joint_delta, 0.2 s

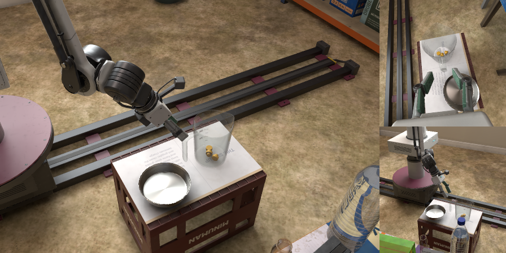R joints 53 57 165 27 71 -57, 512 -467 469, 54 -1 -84, -2 -100 0, 50. Torso joints 59. Camera 149 -1129 1211, 37 61 -70, 87 -50 2

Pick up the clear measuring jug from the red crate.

R497513502500501499500
